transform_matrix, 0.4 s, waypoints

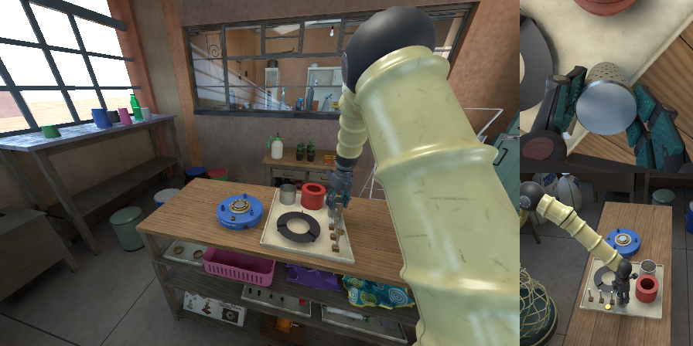R 755 -454 952, 0 -1 -100, 0 -100 1, 56. Camera 141 -13 1434, 89 -12 -44, -13 -99 0
matrix: 1.000 0.003 0.004 0.755 0.003 -1.000 -0.008 -0.454 0.004 0.008 -1.000 0.952; gripper: 0.056

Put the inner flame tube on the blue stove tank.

matrix: 1.000 0.003 0.005 0.790 0.003 -1.000 -0.009 -0.321 0.005 0.009 -1.000 0.983; gripper: 0.047
